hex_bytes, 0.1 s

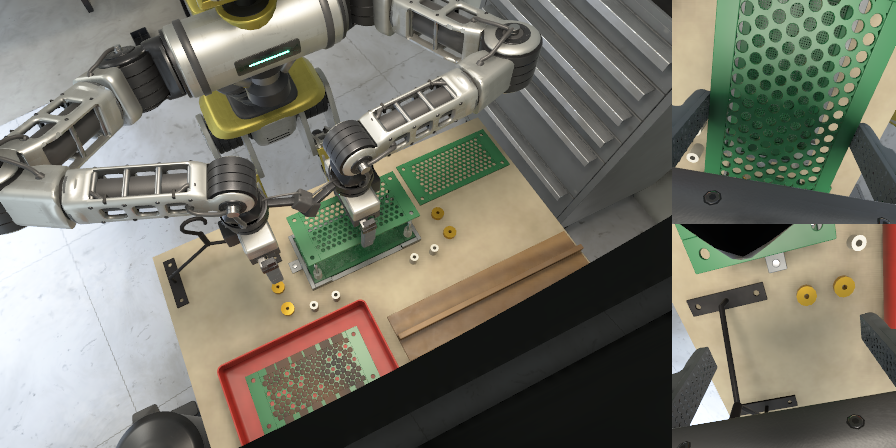R -160 706 295, 0 100 0, 42 0 -91, 110. L -7 738 368, 0 100 0, -42 0 91, 105. Base. Camera 850, -5 90 43, 100 5 0

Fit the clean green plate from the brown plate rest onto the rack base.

8008008008008008000007FB7FB830800800800230800800800
